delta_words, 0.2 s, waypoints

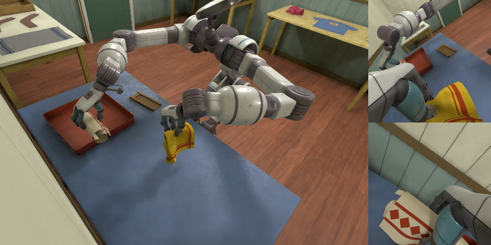R -389 736 714, -10 99 -9, -71 -14 -69, 56, tips 22 15 153, 30 92 155, 5 91 155. L 3 678 637, 2 100 -3, 75 -4 -66, 1, tips 22 -38 153, 30 -59 154, 6 -60 154. Base. Camera 877, 5 70 71, 100 -8 0

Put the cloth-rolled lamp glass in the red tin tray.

R left 91 up 2 away 27 tipnear 1 ccw 1 close 15t501521498i500488498m500492498 L left 56 up 10 away 25 tipaway 1 tipleft 1 close 1t501482495i498509496m501505498 B500501500
